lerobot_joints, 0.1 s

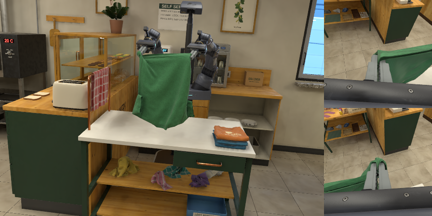R joints -6 52 10 30 -54 44 29, 825 -250 1306, 86 -19 -47, -22 -97 0, 3. L joints -15 59 6 21 -15 44 -11, 822 49 1302, 82 -32 -48, -36 -93 0, 3. Torso joints 593. Base. Camera 2510 82 1452, -96 -10 -27, -12 99 6
{"right_j1.pos": -6.2, "right_j2.pos": 52.0, "right_j3.pos": 9.6, "right_j4.pos": 30.0, "right_j5.pos": -53.9, "right_j6.pos": 43.9, "right_j7.pos": 29.5, "right_grip.pos": 3, "left_j1.pos": -15.1, "left_j2.pos": 59.4, "left_j3.pos": 5.9, "left_j4.pos": 21.2, "left_j5.pos": -14.7, "left_j6.pos": 43.8, "left_j7.pos": -11.3, "left_grip.pos": 2, "t1.pos": 592.9, "forward.pos": 0.0, "left.pos": 0.0, "turn_left.pos": 0.0}

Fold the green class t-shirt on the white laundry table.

{"right_j1.pos": -5.7, "right_j2.pos": 49.1, "right_j3.pos": 7.9, "right_j4.pos": 38.5, "right_j5.pos": -56.8, "right_j6.pos": 41.4, "right_j7.pos": 35.9, "right_grip.pos": 5, "left_j1.pos": -14.5, "left_j2.pos": 54.6, "left_j3.pos": 4.5, "left_j4.pos": 33.7, "left_j5.pos": -15.4, "left_j6.pos": 36.7, "left_j7.pos": -8.7, "left_grip.pos": 1, "t1.pos": 592.1, "forward.pos": 0.0, "left.pos": 0.0, "turn_left.pos": 0.0}
